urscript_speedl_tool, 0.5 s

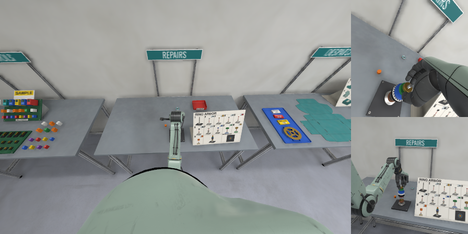R 11 763 553, 0 100 0, 21 0 98, 34, tips 19 29 149, 30 82 150, 8 83 150, -14 49 79. Base. Head -18 51. Camera 954, 0 78 63, 100 0 0

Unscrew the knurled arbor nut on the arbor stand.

speedl(in_tool([-0.001, 0.000, 0.001, 0.00, 0.01, 1.37]), a=5)
rq_move(180)
set_thumb([0.000, 0.000, 0.000])
set_index([0.000, 0.000, 0.000])
set_middle([0.000, 0.000, 0.000])
set_ring([0.000, 0.000, 0.000])
set_base([0.000, 0.000, 0.000])
set_head([0.00, 0.00])
